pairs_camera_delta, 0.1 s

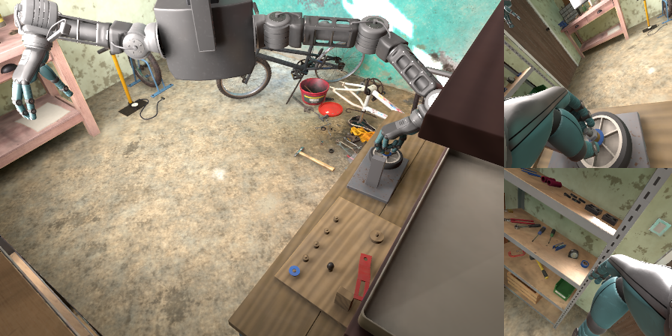R -533 -171 896, 18 75 63, -49 62 -61, 96, tips 15 -12 123, 21 106 124, 4 106 125, -13 107 122. L 464 -65 1151, 6 70 71, 99 2 -11, 24, tips 15 -28 125, 23 -67 125, 6 -66 125, -10 -40 66. Base. Camera 882, -6 -71 -70

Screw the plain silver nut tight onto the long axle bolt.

R: position x=+0 y=+0 z=+0 | L: position x=+0 y=-1 z=+1 rotation rx=-1.7 ry=-20.8 rz=-20.6 grip=-1 thumb thumb_x=+0 thumb_y=+0 thumb_z=+0 index index_x=+0 index_y=-1 index_z=-1 middle middle_x=+0 middle_y=+1 middle_z=+0 ring ring_x=+0 ring_y=+0 ring_z=+0 | base forward=+0 left=+0 turn_left=+0.0
